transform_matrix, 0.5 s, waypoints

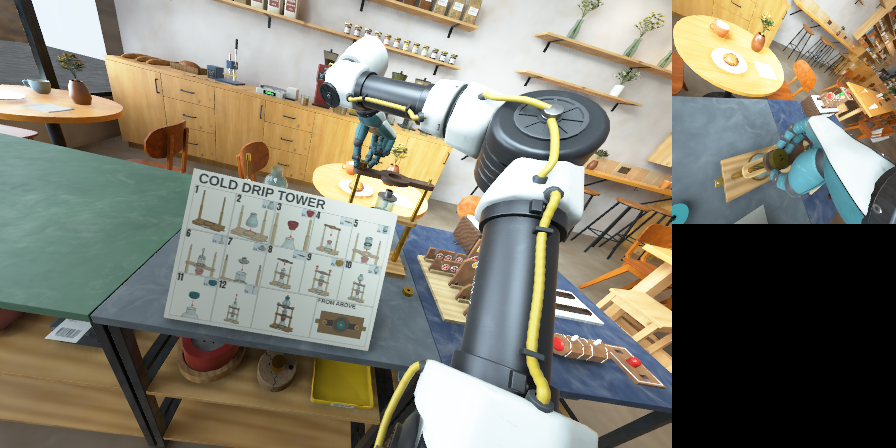R 425 -651 1070, 0 0 -100, -23 -97 0, 31, tips 15 24 124, 24 70 125, 6 70 125, -10 40 66, -21 39 60. Base. Head -57 23. Camera 179 -83 1239, 37 -77 -51, -81 -54 23
matrix: 0.973 -0.230 0.001 0.425 -0.230 -0.973 0.002 -0.651 0.001 -0.002 -1.000 1.070; gripper: 0.031; thumb: 0.015 0.024 0.124; index: 0.024 0.070 0.125; middle: 0.006 0.070 0.125; ring: -0.010 0.040 0.066; little: -0.021 0.039 0.060
base: 0.000 0.000 0.000
head: -0.999 0.398

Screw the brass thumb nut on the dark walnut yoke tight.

matrix: 0.700 0.714 -0.004 0.426 0.714 -0.700 0.005 -0.652 0.001 -0.007 -1.000 1.069; thumb: 0.015 0.025 0.124
base: 0.000 0.000 0.001
head: -0.998 0.399
